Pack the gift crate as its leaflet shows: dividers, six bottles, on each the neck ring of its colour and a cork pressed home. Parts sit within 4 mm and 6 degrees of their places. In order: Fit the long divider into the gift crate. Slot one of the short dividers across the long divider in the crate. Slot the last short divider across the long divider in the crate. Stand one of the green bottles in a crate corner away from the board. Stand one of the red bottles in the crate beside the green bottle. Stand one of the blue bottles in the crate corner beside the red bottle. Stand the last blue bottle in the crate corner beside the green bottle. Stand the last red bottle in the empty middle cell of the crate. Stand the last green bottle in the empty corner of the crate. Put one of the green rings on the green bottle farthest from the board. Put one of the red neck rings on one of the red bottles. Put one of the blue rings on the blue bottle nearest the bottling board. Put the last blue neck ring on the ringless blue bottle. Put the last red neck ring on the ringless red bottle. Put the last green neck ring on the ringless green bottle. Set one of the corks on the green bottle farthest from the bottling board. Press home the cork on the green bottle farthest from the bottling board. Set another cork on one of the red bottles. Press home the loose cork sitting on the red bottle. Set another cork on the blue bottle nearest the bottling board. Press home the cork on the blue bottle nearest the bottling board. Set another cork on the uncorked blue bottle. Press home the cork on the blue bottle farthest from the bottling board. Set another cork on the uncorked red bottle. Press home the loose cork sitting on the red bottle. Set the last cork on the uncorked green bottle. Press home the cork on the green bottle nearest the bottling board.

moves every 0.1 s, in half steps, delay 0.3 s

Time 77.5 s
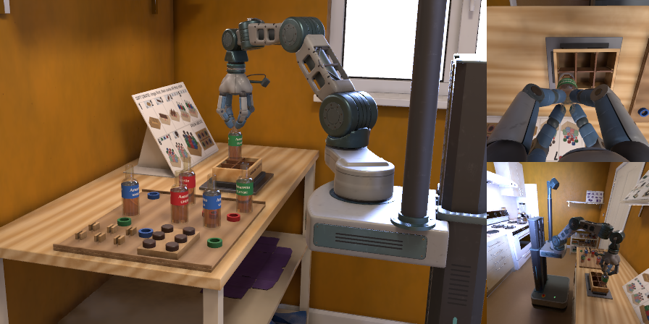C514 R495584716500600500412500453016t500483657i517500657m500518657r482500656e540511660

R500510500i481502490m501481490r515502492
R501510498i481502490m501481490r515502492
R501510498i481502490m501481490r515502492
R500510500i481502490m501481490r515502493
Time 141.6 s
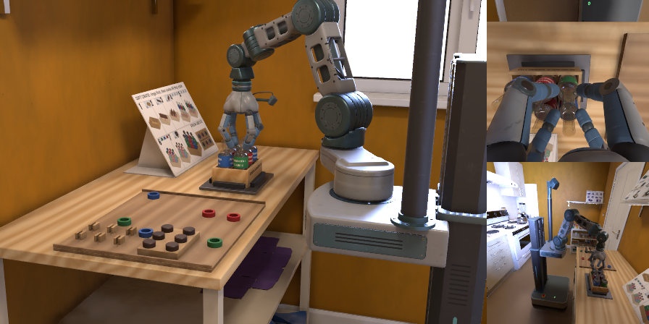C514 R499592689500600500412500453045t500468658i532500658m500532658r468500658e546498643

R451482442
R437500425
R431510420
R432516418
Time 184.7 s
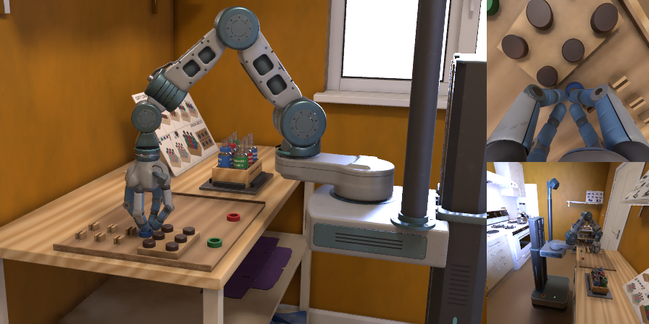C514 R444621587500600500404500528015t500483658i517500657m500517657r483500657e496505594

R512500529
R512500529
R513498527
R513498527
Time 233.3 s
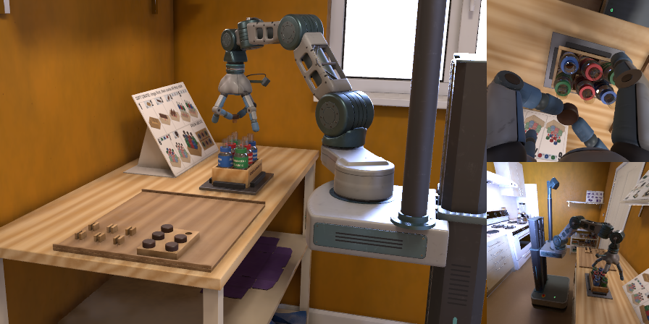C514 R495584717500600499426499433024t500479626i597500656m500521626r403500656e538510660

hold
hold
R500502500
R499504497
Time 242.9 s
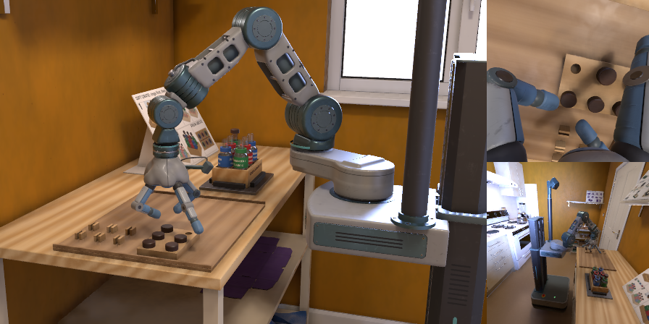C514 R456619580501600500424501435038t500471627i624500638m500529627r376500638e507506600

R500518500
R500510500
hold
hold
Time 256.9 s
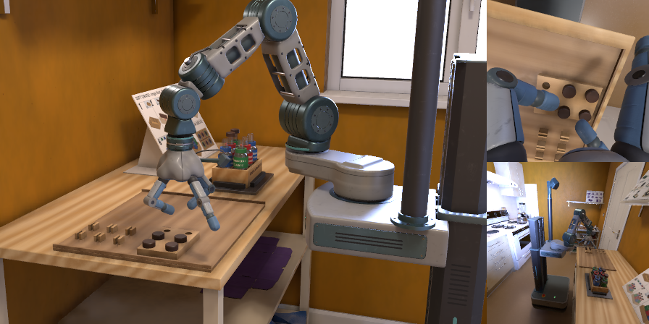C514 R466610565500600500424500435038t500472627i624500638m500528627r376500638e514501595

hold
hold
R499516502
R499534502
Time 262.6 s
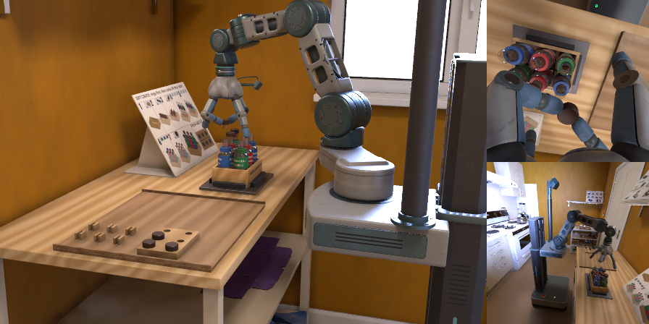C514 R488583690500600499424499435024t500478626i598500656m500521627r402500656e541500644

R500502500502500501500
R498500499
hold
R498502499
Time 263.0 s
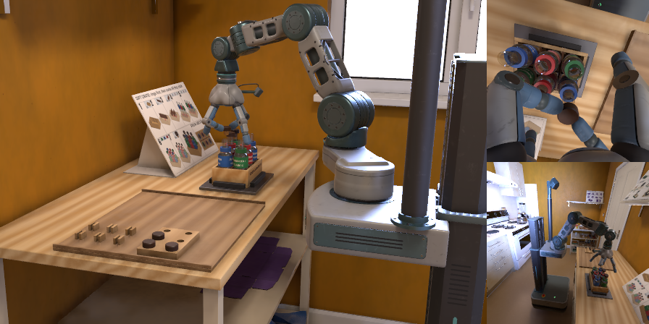C514 R488588692500600499424500435024t500478626i598500656m500521627r402500656e540503647

R496504498
R496508498
R498510499
R500512500
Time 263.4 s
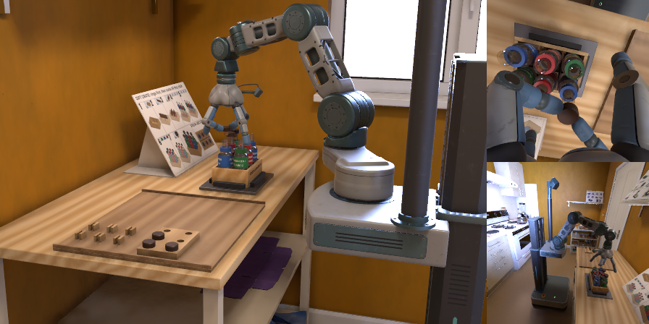C514 R488589692500600500424500435024t500478626i598500656m500521627r402500656e540503647

R500512500
R500512500
R500510500
R500510500
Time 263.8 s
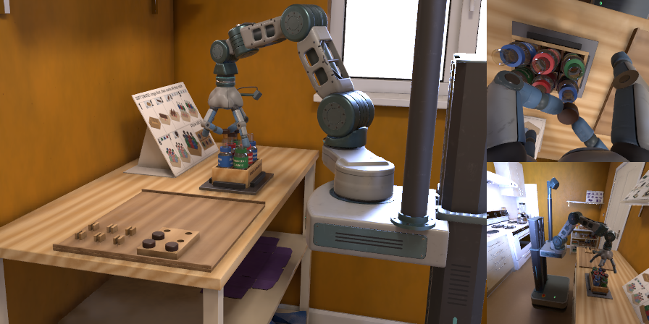C514 R487591692500600500424500435024t500478626i598500656m500521627r402500656e540503648

R500512500
R500512500
R500512500
hold
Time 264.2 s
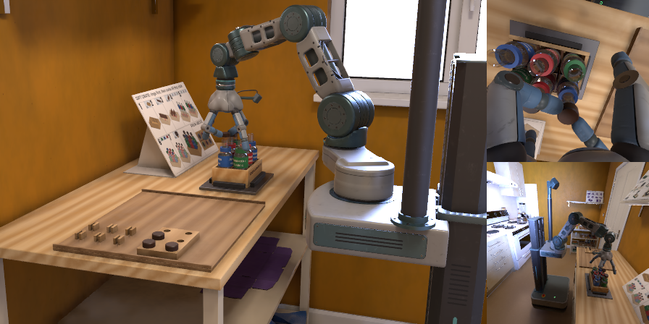C514 R487593692500600500424500435024t500478626i598500656m500521627r402500656e539503648

hold
hold
hold
hold
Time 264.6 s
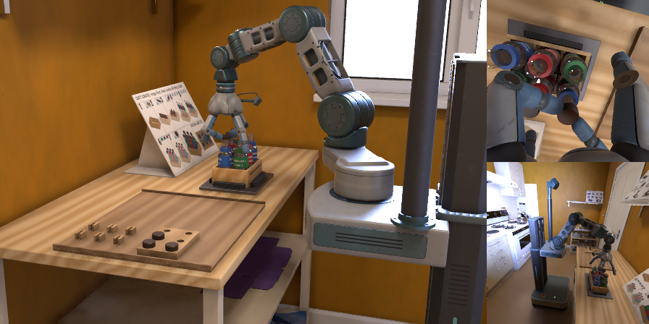C514 R488595692500600500424500435024t500478626i598500656m500521626r402500656e539504648

Rt500502499m500497498
Rt500501500m500499500
Rt500498500m500502500
Rt500497500m500503500
Rt500497500
hold
R500492500i509500495m500502500r492500495
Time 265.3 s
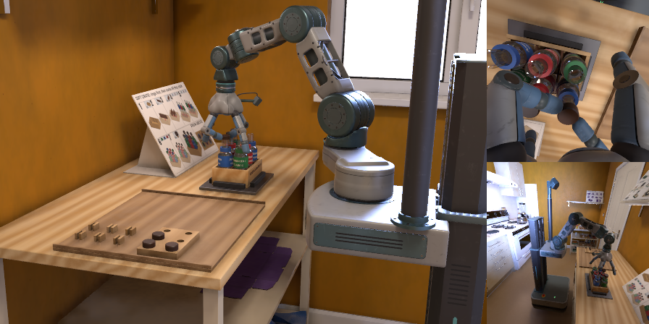C514 R488595692500600500424500435026t500477626i598500656m500522627r402500656e539504648

R500474500i515500491r485500491
R501468498t500499501i518500488m500501501r483500489
R501480498i514500490r486500490
R500494500i512500491r489500492
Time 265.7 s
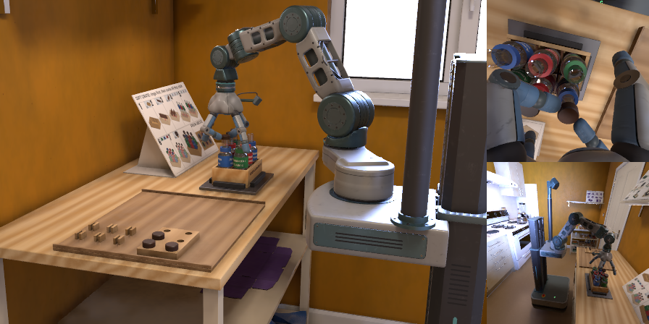C514 R487594692500600500424500435031t500475627i602500654m500525627r398500653e539504648

Rr492500494
Ri505500496r495500495
Rt500505500i503500498m500495500r497500497
hold
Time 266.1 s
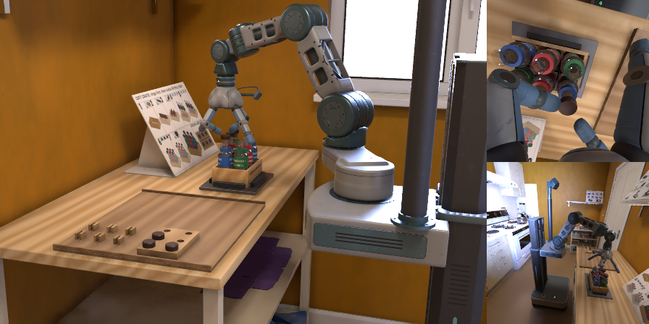C514 R488590692500600500424500435033t500474627i620500641m500526627r380500642e540503647

Rt500505500m500495500
Rt500505500m500495500
Rt500505500m500495500
Rt500502499i499500500m500497498r501500500
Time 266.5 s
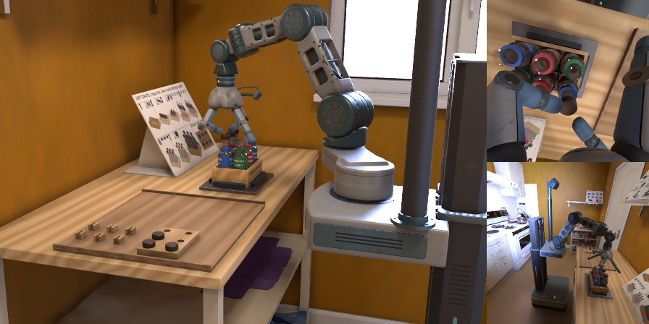C514 R488590692500600500424500435024t500478628i624500638m500522628r376500638e540503647

Rt500502500i500500499m500498500r500500499
Rt500503498i498500502m500496497r502500502
R500502500t500501501i501500499m500499501r499500499
R502506501t500500501
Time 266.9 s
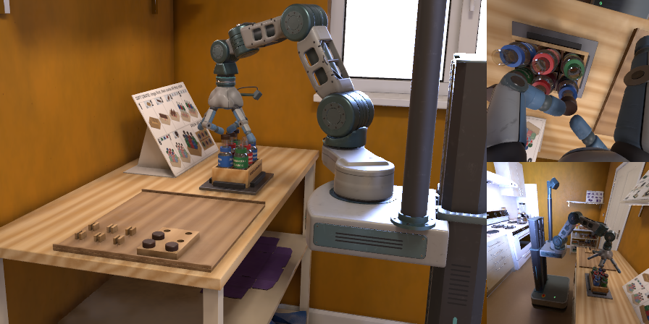C514 R488590692500600500424500435015t500483627i623500639m500517627r377500639e540503647

R502514501t500499501i501500499r499500499
R502522501
R500526500
R500534500m500501502
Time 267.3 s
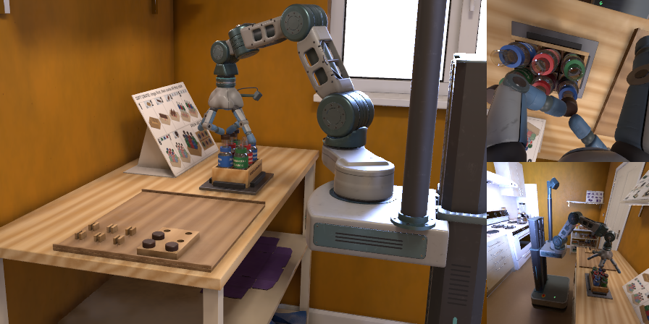C514 R488591692500600500424500435012t500484628i624500638m500515627r376500638e540503647

R498536499
R499534497t500497504i499500501m500502504r501500501
R499534497t500499504i496500504m500499503r505500504
Rt500500502i493500506m500496500r507500506
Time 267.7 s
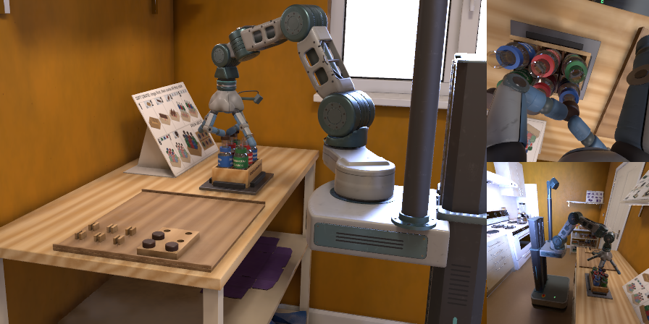C514 R488593692499600500424500435008t500486623i624500638m500513623r376500638e539503648

R499518497t500501502m500495500r507500505
R497486496i493500505m500497501r507500505
R496466495t500498504i493500505m500501503r507500505
R497470496t500495505i508500494m500508506r493500495
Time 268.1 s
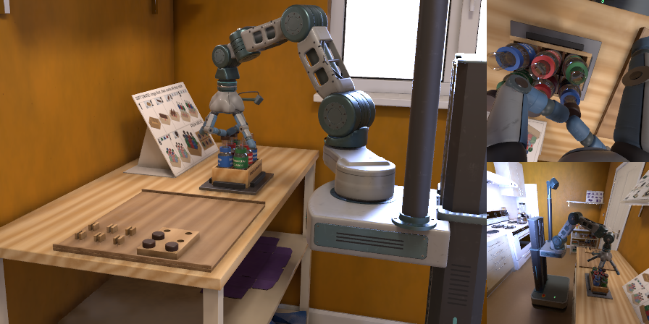C514 R488594693499600500424500435002t500489620i619500642m500510620r381500642e539504648

R502488501i509500493r490500493
Rt500497503i509500493m500505504
Rm500502502
hold
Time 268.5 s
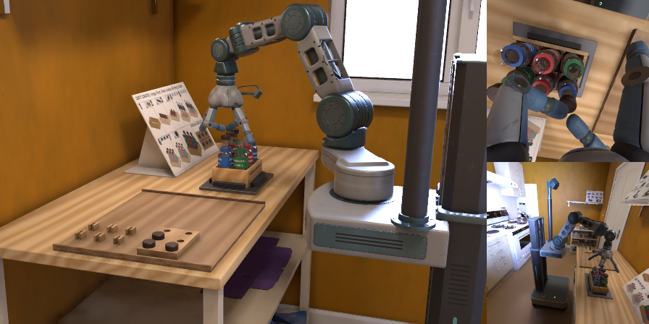C514 R488589692500600500424500435008t500486626i618500643m500512625r382500643e540503647

R500496500t500493500m500508501
R498480495500502500500t500488500m500513500
R495464484500506500500t500489500
R487466455500508500500
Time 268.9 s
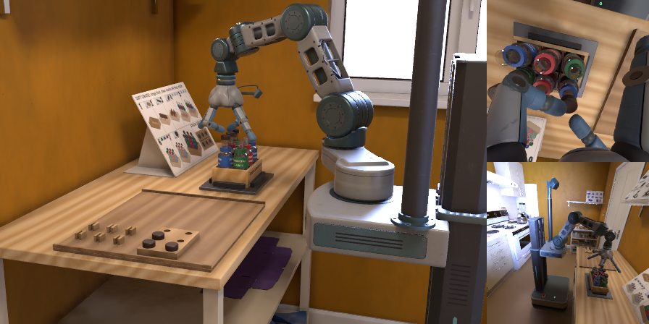C514 R488589692500600500424500435013t500484628i624500638m500516627r376500639e540503647

R478478424500508500500
R473494403500508500500
R471506393498508499500
R468514392498508499500
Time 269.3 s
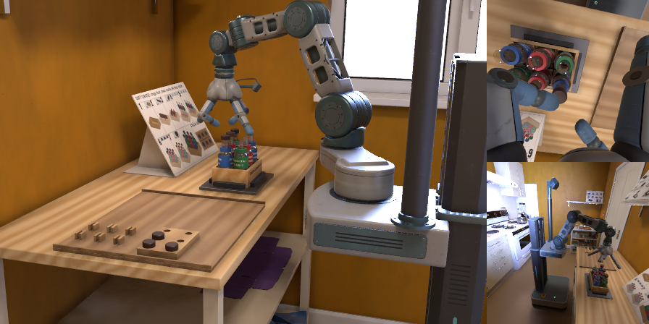C514 R486583686500600500421500438037t500472628i624500638m500528627r376500638e541501644

R468516390498508499500
R468518390500508500500
R469518392500508500500
R469520392498508499500
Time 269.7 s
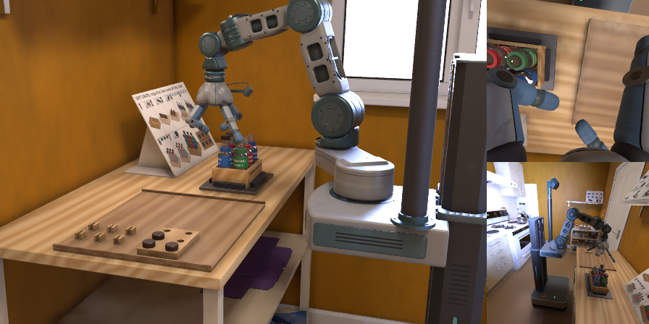C514 R479585664500600500418500443038t500471628i624500638m500528627r376500638e541497634

R468520392497508501500
R469520392497508501500
R469520392500508500500
R469520392500508500500e467506472
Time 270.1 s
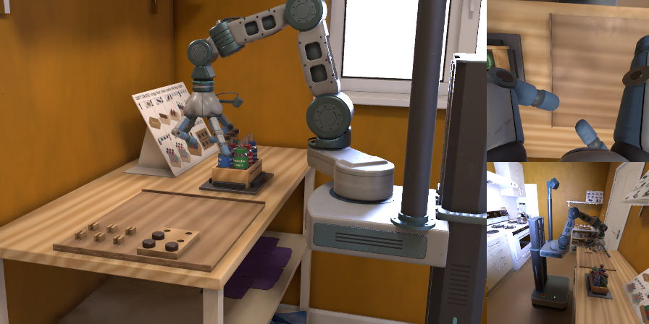C514 R473589641500600500414500449038t500471628i624500638m500528627r376500638e538495626

R468520390498508499500
R471520393497508501500
R469522392499506502500
R469522392499508502500
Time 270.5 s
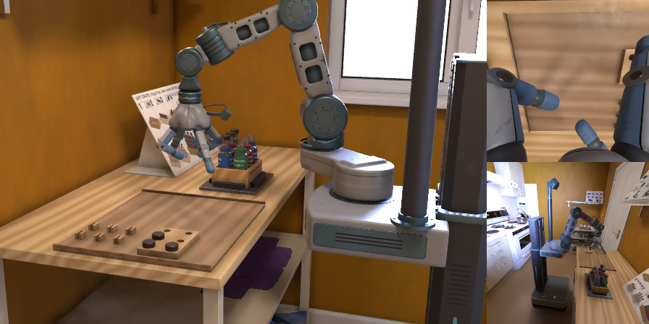C514 R466593618500600501411501454038t500471628i624500638m500528627r376500638e532496620

R469520392498508499500
R468520392498508499500
R469522392499508502500
R469522392499508502500
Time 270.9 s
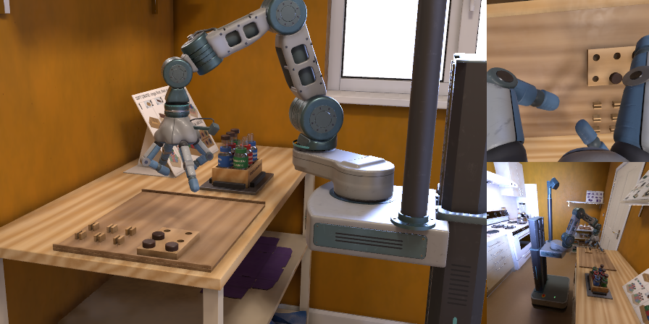C514 R460598595500600500408500460038t500471628i624500638m500528627r376500638e523497611

R470524395499508502500
R473532403500508500500
R476536418500508500500
R483536444497506501500
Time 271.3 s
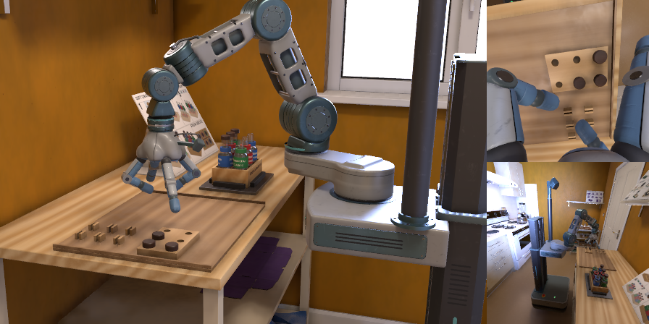C514 R453602572500600500406500466038t500471628i624500638m500528627r376500638e512500599

R492532471497504501500
R498518490499504502500
hold
R500500500
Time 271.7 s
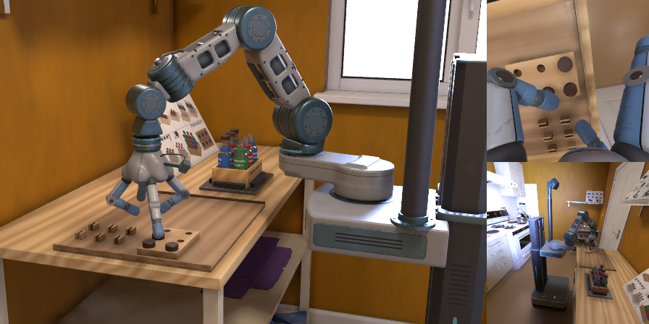C514 R449610557500600500404500471038t500471628i624500638m500528627r376500638e503505587

hold
R499504502
R499518502
R501536503
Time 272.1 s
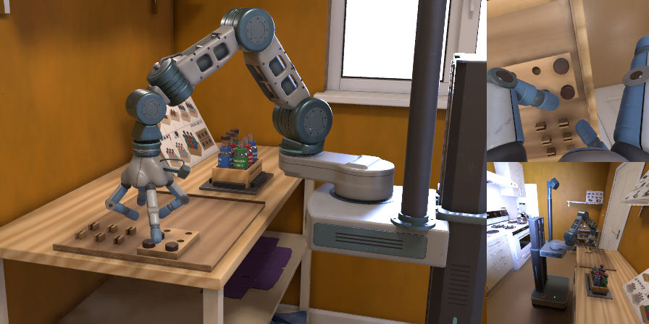C514 R449611556500600500404500472038t500471628i624500638m500528627r376500638e502506586

R502552501
R500558500
R500548500
R500536500e488520496
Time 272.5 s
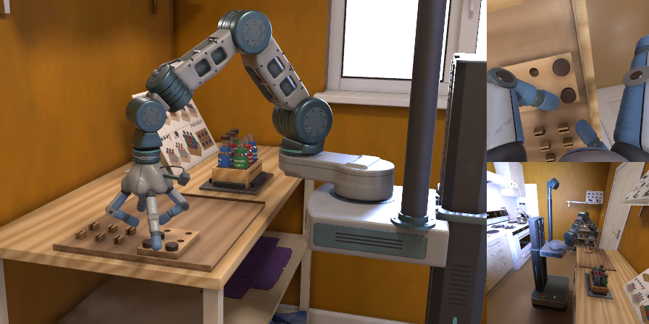C514 R449616557500600500404500472038t500471628i624500638m500528627r376500638e500507585

R500524500
R500518500
hold
R500504500
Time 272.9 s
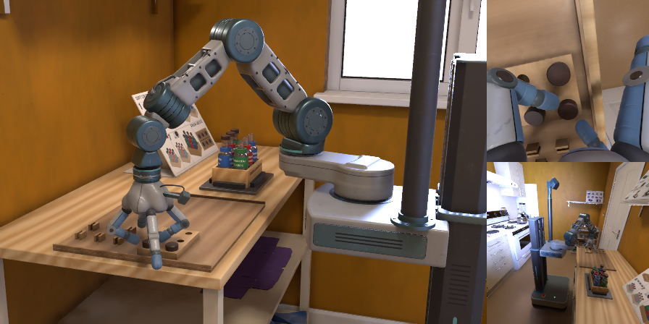C514 R449626557500600500404500472038t500471628i624500638m500528627r376500638e496512583

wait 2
Rt500505500m500495500
hold
Rt500505500m500495500
Rt500498501m500496501
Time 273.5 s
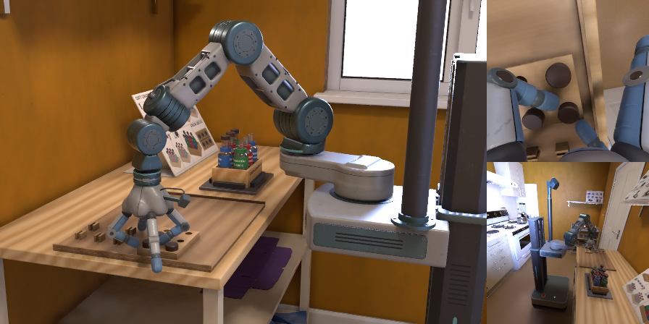C514 R449627557500600500404500472038t500472627i624500638m500528627r376500638e495513583

Rm500496501
Rt500500501m500501500
Rt500503499i498500502m500499498r501500501
Rt500505498i494500505m500497497r505500505
Ri493500506m500496497r507500506
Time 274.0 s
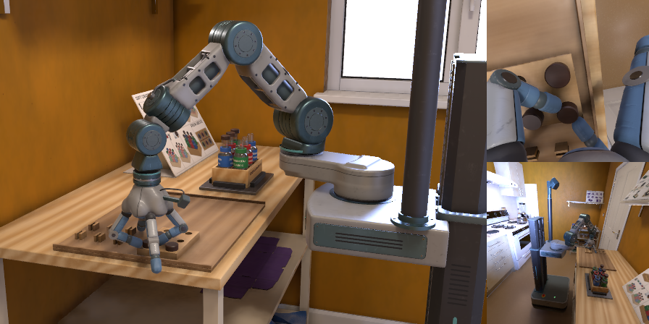C514 R449627556500600500404500472027t500475627i624500638m500521627r376500638e495513583

Ri493500506r507500506
Ri493500505m500496498r507500505
R500496500i493500505r507500505
R500490500i493500505r507500505
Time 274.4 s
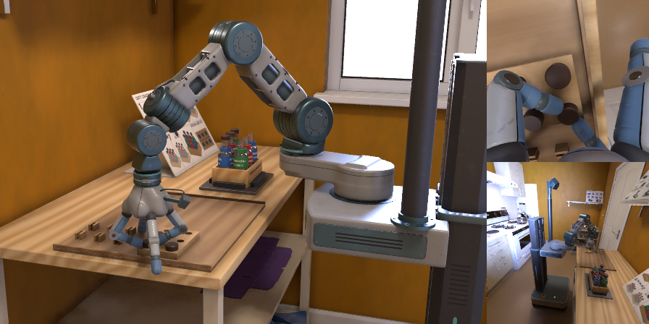C514 R449628557500600500404500472024t500478626i618500643m500522626r381500643e495513582

R501484498t500503499i493500505m500495497r507500505
R500476500498498499500i493500505r507500505
R501464503500496500500i495500503r507500505
R503450508500496500500i499500500r506500504
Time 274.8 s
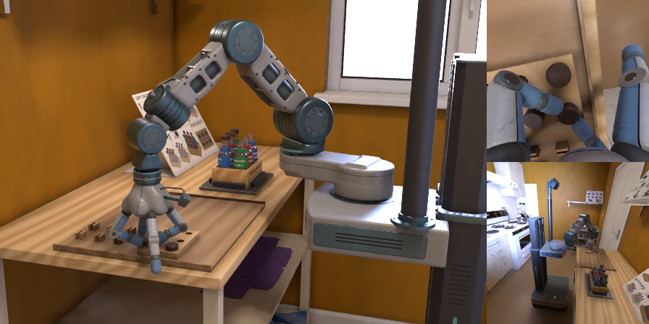C514 R449626557500600500404500472024t500478626i610500649m500521626r388500648e496513583

R510430525500494500500i502500499r502500501
R517420547500492500500i499500501r498500499
R526428569500492500500r499500499
R532442583501492498500i501500499
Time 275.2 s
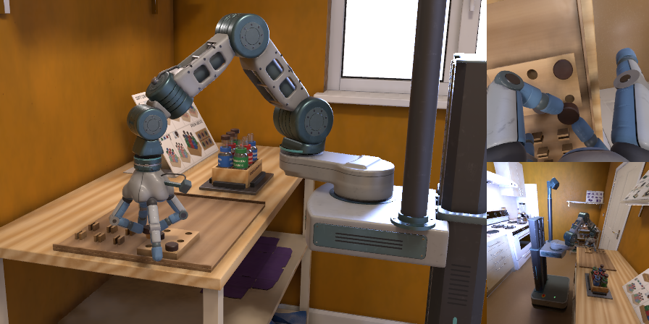C514 R449618558500600500405500469024t500479627i605500652m500521626r395500653e499509585

R535456594501492498500i504500497
R537466600501492498500r502500501
R536470601500492500500r504500502
R536472601501492498500
